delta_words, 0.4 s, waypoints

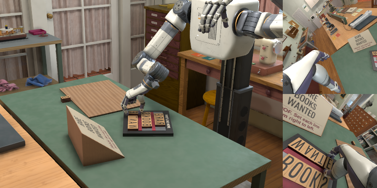R -31 705 1532, -5 100 0, -100 -5 -3, 40, tips 15 18 124, 24 73 126, 7 74 125, -10 41 59, -22 41 54. L 245 244 1220, 0 100 0, 80 0 60, 96, tips 15 12 123, 21 -106 124, 4 -106 125, -13 -107 122, -28 -104 102. Base. Camera 744, 0 37 93, 100 -1 0

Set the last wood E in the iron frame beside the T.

R left 4 down 5 near 2 tipright 2 close 1t500499500i500501500m500501500r500500501l500500500 L right 0 B500500500
